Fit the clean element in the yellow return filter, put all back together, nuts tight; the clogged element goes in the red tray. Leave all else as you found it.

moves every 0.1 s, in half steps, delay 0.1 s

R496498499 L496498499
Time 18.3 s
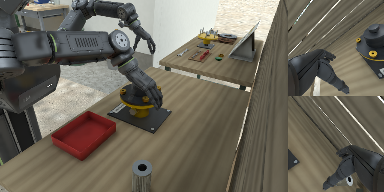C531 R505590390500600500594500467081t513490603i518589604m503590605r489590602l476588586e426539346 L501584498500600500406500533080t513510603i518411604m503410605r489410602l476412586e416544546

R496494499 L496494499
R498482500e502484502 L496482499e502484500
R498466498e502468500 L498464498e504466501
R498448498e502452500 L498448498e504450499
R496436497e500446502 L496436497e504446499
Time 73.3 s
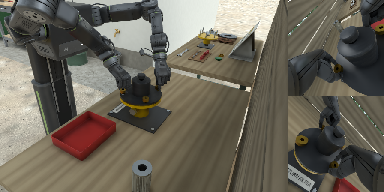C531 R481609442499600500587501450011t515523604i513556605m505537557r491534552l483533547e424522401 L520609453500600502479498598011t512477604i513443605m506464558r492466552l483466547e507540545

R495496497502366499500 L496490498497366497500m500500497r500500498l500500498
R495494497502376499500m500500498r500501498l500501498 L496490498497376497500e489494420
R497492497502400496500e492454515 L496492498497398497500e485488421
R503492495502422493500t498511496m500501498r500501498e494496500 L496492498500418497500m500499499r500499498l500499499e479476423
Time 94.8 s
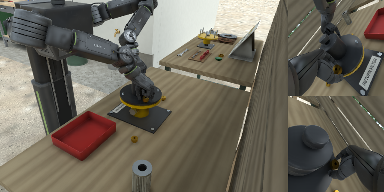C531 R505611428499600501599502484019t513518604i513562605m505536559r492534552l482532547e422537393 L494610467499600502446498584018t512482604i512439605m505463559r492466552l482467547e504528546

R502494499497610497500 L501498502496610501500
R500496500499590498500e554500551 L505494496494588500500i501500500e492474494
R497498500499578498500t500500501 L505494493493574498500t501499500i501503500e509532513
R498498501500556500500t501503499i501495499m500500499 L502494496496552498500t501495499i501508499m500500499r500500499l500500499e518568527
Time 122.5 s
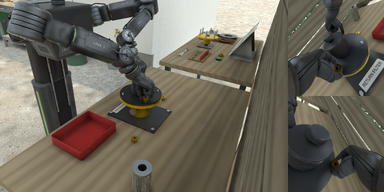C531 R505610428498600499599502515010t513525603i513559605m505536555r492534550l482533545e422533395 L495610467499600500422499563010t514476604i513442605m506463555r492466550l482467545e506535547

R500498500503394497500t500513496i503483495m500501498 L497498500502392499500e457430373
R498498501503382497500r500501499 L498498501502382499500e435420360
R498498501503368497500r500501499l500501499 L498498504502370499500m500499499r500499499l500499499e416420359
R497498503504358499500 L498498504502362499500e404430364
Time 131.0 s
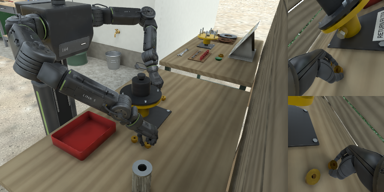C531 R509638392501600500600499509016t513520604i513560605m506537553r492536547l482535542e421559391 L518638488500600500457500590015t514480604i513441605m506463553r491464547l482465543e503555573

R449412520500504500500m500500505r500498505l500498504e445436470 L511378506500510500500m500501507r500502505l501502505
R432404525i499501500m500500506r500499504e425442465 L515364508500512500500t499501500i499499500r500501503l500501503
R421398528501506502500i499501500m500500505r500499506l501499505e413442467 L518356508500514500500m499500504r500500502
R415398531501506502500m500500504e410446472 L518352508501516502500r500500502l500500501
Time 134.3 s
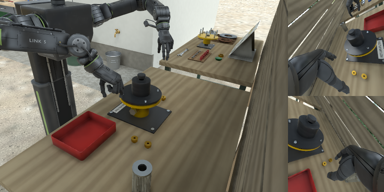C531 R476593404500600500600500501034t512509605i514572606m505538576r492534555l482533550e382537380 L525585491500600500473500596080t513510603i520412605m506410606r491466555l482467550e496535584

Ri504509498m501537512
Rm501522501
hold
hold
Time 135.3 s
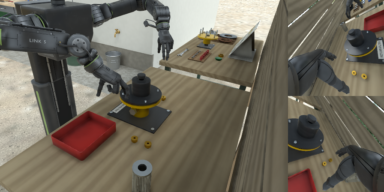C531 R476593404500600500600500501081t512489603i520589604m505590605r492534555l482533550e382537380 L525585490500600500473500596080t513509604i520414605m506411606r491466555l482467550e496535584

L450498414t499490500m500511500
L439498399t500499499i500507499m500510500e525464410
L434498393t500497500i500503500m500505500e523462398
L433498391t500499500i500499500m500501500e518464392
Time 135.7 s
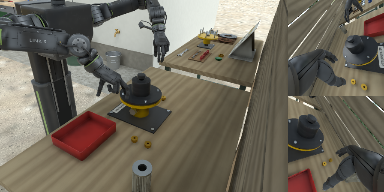C531 R476593404500600500600500501081t512489603i520589604m505590605r492534555l482533550e382537380 L518585478500600500473500596056t512494605i520426605m506425606r491466555l482467550e500531573

L433498391t500493500i500501500m500501500l501500499e513468389
L436502395t500499500m500502500l501500500e507476388
L441506401t500496500m500503500e502484392
L453522424t500502500e502496414
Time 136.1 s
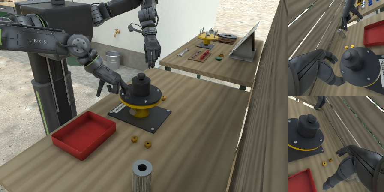C531 R476594404500600500600500501081t512489603i520589604m505590605r492534555l482533550e382537380 L507585459500600501473499596050t513490605i520428605m506428606r491466555l482467550e502524554

L467538449m500501500e503508436
L482548476e506518461
L493550492t500498500i500502500m500503500e507522478
L498538501t500492500i500508500m500509500
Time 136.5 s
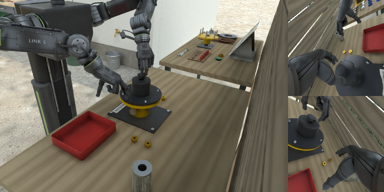C531 R476594403500600500600500501081t512489603i520589604m505590605r492534555l482533550e382536380 L501590447500600501473499596050t513492605i520429605m506430606r491466555l482467550e503525542

L498526504t500489500i500512500m500512500
Lt500489500i500512500m500506500
Lt500496500i500506500m500505500
Lt500498499i500501499m500503499
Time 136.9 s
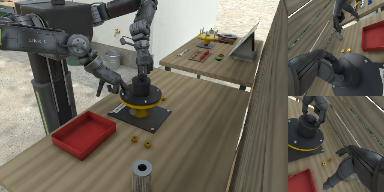C531 R476594404500600500600500501081t512489603i520589604m505590605r492534555l482533550e382536380 L501595447500600500473500596031t513483605i520440606m506439606r491466555l482467550e503527541

Lt501492498i500504499m500506498r500500499l500500499
L500500503t502484496i499507498m499509497r500500497l500500498
Lt502482495i499508498m499509497
Lt501482495i499509498m500510497l501500498
Lr500500498l501500498
Lt501483496r500500498
Lr500500498l500500498
hold
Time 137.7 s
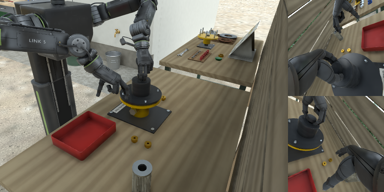C531 R476593404500600500600500501081t512489603i520589604m505590605r492534555l482533550e382536380 L501596447500600500473500596026t513481604i520442605m506442605r492466551l483467547e504527541

Lr500500498l500500498
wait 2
Lr500499498l500499499
Rt500510501i500493501m500495500 L498496501
L498490501
Rt500508501i500494500m500495500 L498480501
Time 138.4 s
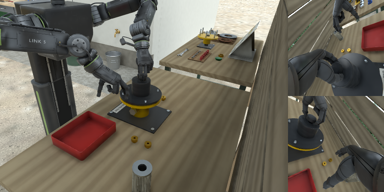C531 R476594404500600500600500501079t512494604i520585605m505587605r492534555l482533550e382536380 L501596447500600500473500596026t513481604i520442605m506442605r492466548l482466544e504527541

Ri500497500m501495500 L497464503
Rm501495500 L497446503r500499499l500499499
Rt500505501i500498501m500498501 L497424503
Rt501500500i500499500m500498500 L498410504
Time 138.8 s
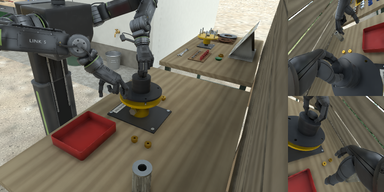C531 R476594404500600500600500501069t512499605i520580605m506581605r492534555l482533550e382536380 L501590447500600500473500596027t513481604i520442605m506442605r492465547l482465543e503525542

Rt500499500 L501402507e486466517
L508410522e487472527
L521426543e492484546
L535448568e498500568
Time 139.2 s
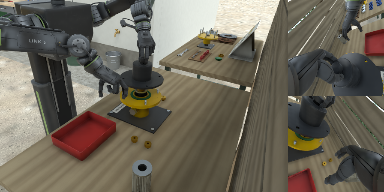C531 R476594403500600500600500501068t513499605i520579605m505580605r492534555l482533550e382537380 L502575449500600500473500596027t513481604i520442605m506442605r492465547l482465543e501520545

L549472590e501516587
R502498509 L557486606e498528599
R505498515 L561494614e494534603
R513498531 L562496615e488538600
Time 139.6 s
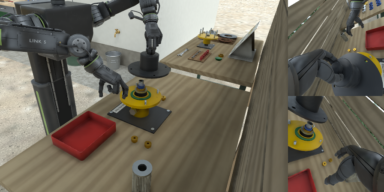C531 R476594404500600500600500501068t513499605i520579605m505580605r492534555l482533550e382536380 L509571461500600500473500596027t513481604i520442605m506442605r492465547l482465543e500521559

R524498553 L561498614e483538594
R540496577 L560498612e479540586
R551496596 L559496608e478542579
R557496606 L551496596e480534562
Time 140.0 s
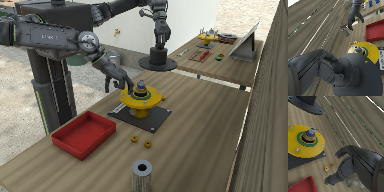C531 R481593413500600500600500501068t513499605i520579605m505580605r492534555l482533550e389534381 L521571483500600500473500596027t513481604i520442605m506442605r492465547l482465543e498528577

R558496611 L537496574e484524543
R558496611 L522496547e490514525
R557496609 L510494523e497506508
R552500600
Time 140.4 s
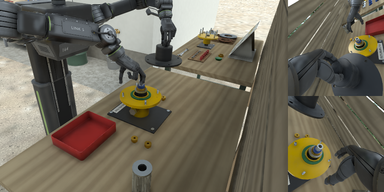C531 R492593432499600500600501501068t513499605i520579605m505580605r492534555l482533550e407530387 L528572495500600500473500596027t513481604i520442605m506442605r492465547l482465543e494534586

R546506587
R532512565
R517512538
R504512517
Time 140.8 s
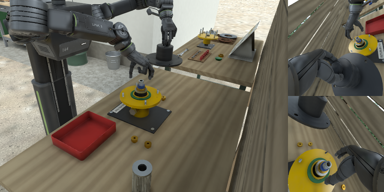C531 R500594446499600500600501501068t513499605i520579605m505580605r492534555l482533550e422529396 L528572496500600500473500596027t513481604i520442605m506442605r492465547l482465543e494534587

hold
R497502500
hold
hold
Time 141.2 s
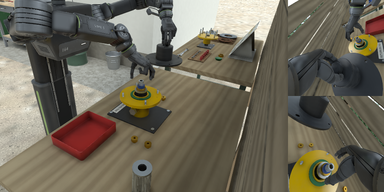C531 R501596448500600500600500501068t513499605i520579605m505580605r492534555l482533550e424530397 L528572495500600500473500596027t513481604i520442605m506442605r492465547l482465543e494534587

hold
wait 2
R493498498 L493492498
R493498498 L492492497
hold
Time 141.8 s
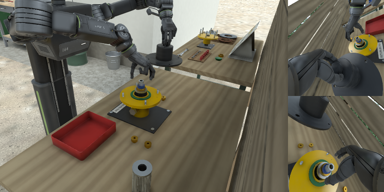C531 R501596448500600500600500501068t513499605i520579605m505580605r492534555l482533550e424530397 L528572496500600500473500596027t513481604i520442605m506442605r492465547l482465543e494534587

hold
R496498498
L496494498
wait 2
R496508498
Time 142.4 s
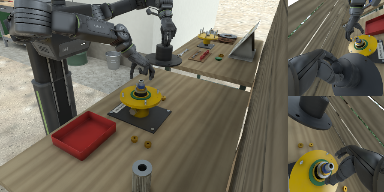C531 R500595447500600500600500501068t513499605i520579605m505580605r492534555l482533550e424530397 L528572495500600500473500596027t513481604i520442605m506442605r492465547l482465543e494534586

R497522500
R497540500e511520501
R497556500e515528503
R497562500e518536503
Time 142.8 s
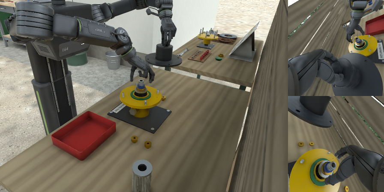C531 R501600447500600500600500501068t513499605i520579605m505580605r492534555l482533550e424532396 L528572495500600500473500596027t513481604i520442605m506442605r492465547l482465543e494534586

R497562500i500498500m500498500e513536500
R497550500t500506500i500493500m500493500
R496536498t500511500i500488500m500488500
R494518500i500489500m500488500
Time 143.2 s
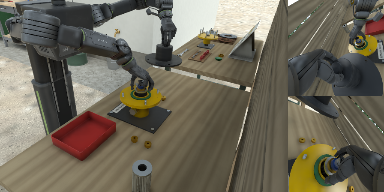C531 R501610447500600500600500501061t513502605i520575605m505576605r492534555l482533550e427538397 L528572495500600500473500596027t513481604i520442605m506442605r492465547l482465543e494534586

Rt500509500i500495500m500495500
R496502501t500501500i500499500m500499500
Rt501510500i500495500m500495499r500500499l500500499
Rt502518498i499490499m500491498r500500497l500500498
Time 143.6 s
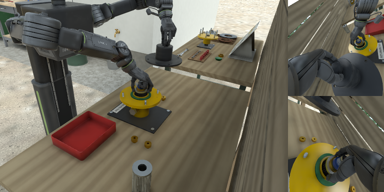C531 R501612447500600500600500501052t512506605i520570605m505570605r492534555l482533550e427539397 L528572495500600500473500596027t513481604i520442605m506442605r492465547l482465543e494534586

Rt502522497i499488499m500489498l501500498
Rt502523497i499487499m500488498l501501498
Rm500488498r500500498l501501498
Rr500500498
Rt503523496i499487498r500500498l500500498
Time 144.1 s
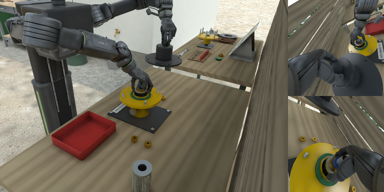C531 R501612447500600500600500501049t512508605i520569606m505569605r492534551l483534546e427540397 L528572495500600500473500596027t513481604i520442605m506442605r492465547l482465543e494534586

hold
Rr500500498l500500498
R496496498
R496488498
R496474498r500501498l500501499
R497448500
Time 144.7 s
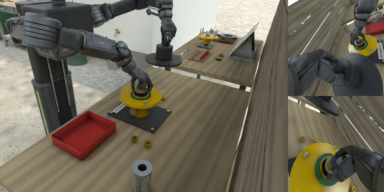C531 R501611447500600500600500501049t513507605i521569605m505568605r492534549l482534544e427539397 L528572495500600500473500596027t513481604i520442605m506442605r492465547l482465543e494534586

R496422501
R496394501e483442504 L494492500500500500500t502482495r499499500
R493382498e474434504
R485382492r499501499e465436499
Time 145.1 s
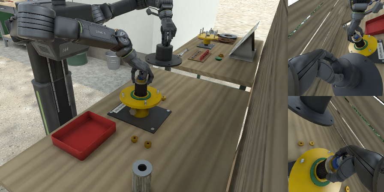C531 R501598447500600500600500501049t514507605i521569605m505568605r492535547l482535543e425533397 L528571495500600500473500596027t513481604i520442605m506442605r491464547l482465543e494534587

R469400479e451454486
R442430455e429474466
R418460433e406496449
R400484415e382508440
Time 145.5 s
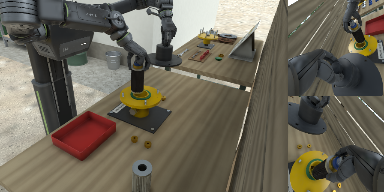C531 R495583443500600500600500501049t514507605i521569605m505568605r491536547l482535543e417524394 L528572495500600500473500596027t513481604i520442605m506442605r491464547l482465543e494534586

R389498408e371522442
R386506408e363534449
R388518409e360548457
R392534411t500524497e362558468
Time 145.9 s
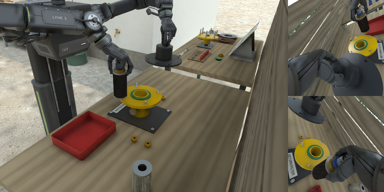C531 R478583427501600500600499501049t514507605i521569605m505568605r491536547l482535543e395527384 L528571495500600500473500596027t513481604i520442605m506442605r491464547l482465543e494534586

R394548414
R397558417
R400566420
R408574426
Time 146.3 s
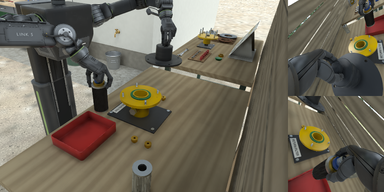C531 R460591412501600500600499501049t513507605i521569605m505568605r491536547l482535543e371538380 L528571495500600500473500596027t513481604i520442605m506442605r491464547l482465543e494534586

R424580442
R448588461
R472586479
R488576492
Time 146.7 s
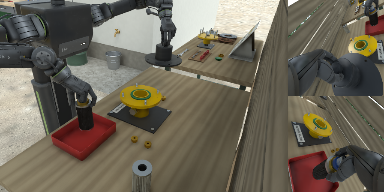C531 R449605402500600500600500501049t512507605i521568605m505568605r491536547l482535543e354550382 L527571495500600500473500596027t513481604i520442605m506442605r491464547l482465543e494534586

R494556500500500500500
R496536501
R497518503
hold
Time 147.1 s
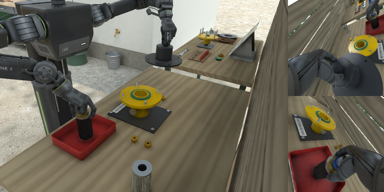C531 R448615402500600500600500501049t512507605i521568605m505568605r491536547l482535543e354553382 L528572495500600500473500596027t513481604i520442605m506442605r491464547l482465543e494534586

hold
hold
R497500500
hold
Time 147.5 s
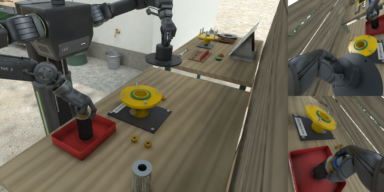C531 R448616402500600500600500501049t512507605i521568605m506568605r491536547l482535543e354553382 L528571495500600500473500596027t513481604i520442605m506442605r491464547l482465543e494534586

R496502501t502520497i498490499m500491498
Rt501509500i499496500m500496500
R496500501t500499500i500501500m500501500
Rt500499500
R497500500t500499500i500502500m500502500
Rt500498500i500502500m500502500
Rt500498500i500502500m500502500
R497488503
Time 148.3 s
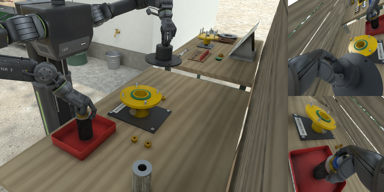C531 R448616402500600500600500501055t513504605i520572605m506571605r491536547l482535543e354553382 L528571495500600500473500596027t513481604i520442605m506442605r491464547l482465543e494534586

R497478503t500501500i500502500m500502500r500498502l500499503
R497468503r500499505
R496466501t500501500i499498500m500498500r500499508l500498506
R496474501t500505500i499495500m500495500l501499505
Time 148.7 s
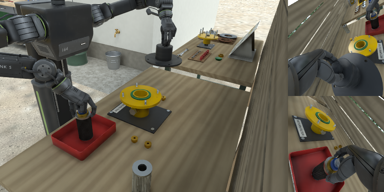C531 R448613402500600500600500501056t513505605i520573605m506573605r491534550l482534546e353552382 L528571495500600500473500596027t513481604i520442605m506442605r491464547l482465543e494534586

Rt500509500
Rt500504500i500495500m500495500
Rt500503500i500495500m500496500
Rt500499500i501500500m500499500
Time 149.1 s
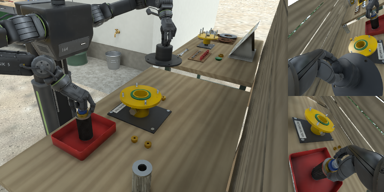C531 R448610402500600500600500501044t513511605i520567605m505567605r491534555l482533550e353552383 L528571495500600500473500596027t513481604i520442605m506442605r491464547l482465543e494534586

R498500501t500506499i500498500m500498499l500500499
R498504501t500503500m500499500l500501500 Lt500483495
R497508500t500504500i500496500m500497500l500500499
R497510500t500501500i500499500m500500501l500500501
R497512500t500501500
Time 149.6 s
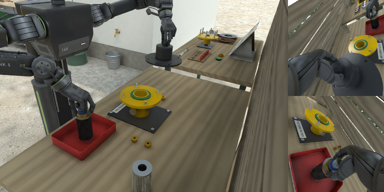C531 R448611402500600500600500501039t513513605i520565605m505565605r491534555l482533550e353552383 L527571495500600500473500596027t513481604i520442605m506442605r491464547l482465543e494534586

R497510503
R497508503i500498500m500498500
Rt500503500i500499500m500499500l501500500
R497506500t501510498i500495499m500496499r500500499l501500498
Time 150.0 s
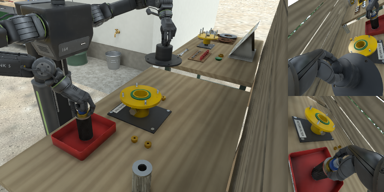C531 R448612402501600500600499501039t513513605i520565605m505564605r491534555l482533551e353552383 L527571495500600500473500596027t513481604i520442605m506442605r491464547l482465543e494534586

R496504501t501517497i499492499m500493499r500500497
Rt501520496i499491499m500492499l501500498
R496500501l501500498
R497496500r500500498l501500498
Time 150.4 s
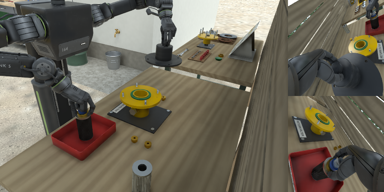C531 R448612402501600500600499501037t512514605i520565606m505562604r491534553l483533548e353553383 L527571495500600500473500596027t512481604i520442605m506442605r491464547l482465543e494534586

R497492500i499490498r500500498l500500498
R497486500
Rm500493498r500500498l500500498
R497490503t502519495i499490498m500490497r500500498
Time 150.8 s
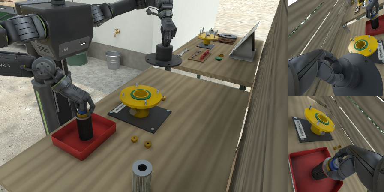C531 R448611402500600500600500501035t512516605i520563605m505563605r491534551l482533546e353553383 L528572495500600500473500596027t512481604i520442605m506442605r491464547l482465543e494534586

hold
Rr500501498l500501498
Lt502483496
hold
R497494503
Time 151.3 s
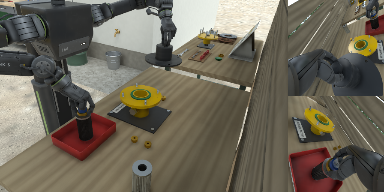C531 R448610402500600500600500501035t513516604i520563605m505563605r492535548l482534544e353552383 L528571495500600500473500596027t513481604i520442605m506442605r491464547l482465543e494534586

R497488503r500501499l500501499
R497480500
R503470495500502500500
R514464483500506500500
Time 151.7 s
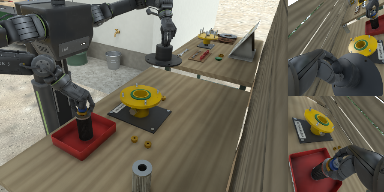C531 R448609402500600500600500501035t513516604i520563605m505563605r492535547l482535543e353552383 L527571495500600500473500596027t513481604i520442605m506442605r491464547l482465543e494534586

R532466464500510500500
R554476443500514500500
R574484423499520498500
R586492410499524498500
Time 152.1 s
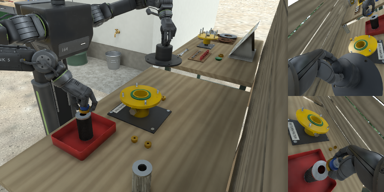C531 R453604396500600501600500496035t513516604i520563605m505563605r492536547l482535542e357550381 L527571495500600500473500596027t513481604i520442605m506442605r491464547l482465543e494534586

R592494405499526498500
R594494403499526498500
R592494402499526498500
R594494401499526498500
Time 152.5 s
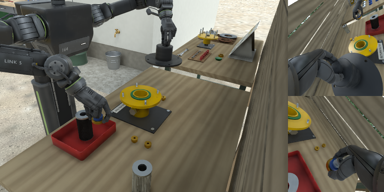C531 R468604380499600501598501482035t513516604i520563605m505563605r492536547l482535542e371546379 L528572495500600500473500596027t513481604i520442605m506442605r491464547l482465543e494534586

R594494401499526498500
R594494401497528497500e618496512
R594496401496528498500e623502521
R591494403496526498500e628510529
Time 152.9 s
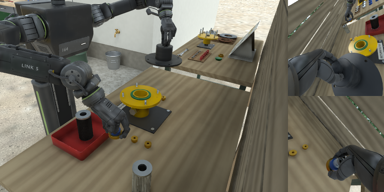C531 R485603363499600502594501467035t513516604i520563605m505563605r492536547l482535542e389545379 L528571495500600500473500596027t513481604i520442605m506442605r491464547l482465543e494534586

R585496411497524500500
R569498427497520497500
R549502450497514497500
R526504469
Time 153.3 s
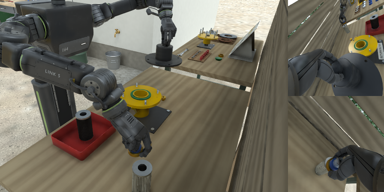C531 R499603349499600501589501455035t513516604i520563605m505563605r492536547l482535542e410548385 L528572495500600500473500596027t513481604i520442605m506442605r491464547l482465543e494534586

R510500487497504500500
hold
hold
R496498501499502498500
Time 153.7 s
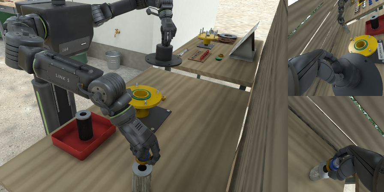C531 R504604344500600500587500451035t513516604i520563605m505563605r492536547l482535542e417550388 L528571495500600500473500596027t513481604i520442605m506442605r491464547l482465543e494534587

hold
hold
R495502504
R495508504
